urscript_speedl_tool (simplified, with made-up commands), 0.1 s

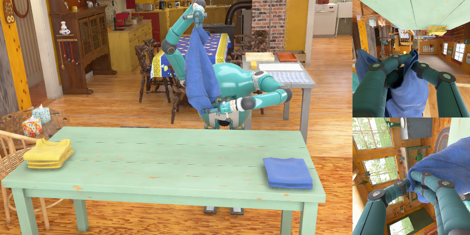R 94 239 1897, -11 41 -91, 8 91 40, 0, tips 0 -5 142, 12 7 144, -12 6 144. L 119 661 1842, -94 21 27, -28 -4 -96, 0, tips 0 5 141, 12 -6 144, -12 -6 143. Base. Camera 1661, -2 35 94, 100 4 0

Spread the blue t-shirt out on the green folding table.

right: speedl(in_tool([0.104, 0.021, 0.027, -0.22, -0.17, 0.09]), a=5)
right: rq_move(255)
right: set_thumb([0.000, 0.000, 0.000])
right: set_index([0.000, 0.000, 0.000])
right: set_middle([0.000, 0.000, 0.000])
left: speedl(in_tool([0.008, -0.022, -0.168, -0.26, 0.33, 0.09]), a=5)
left: rq_move(255)
left: set_thumb([0.000, 0.000, 0.000])
left: set_index([0.000, 0.000, 0.000])
left: set_middle([0.000, 0.000, 0.000])
set_base([0.000, 0.000, 0.00])
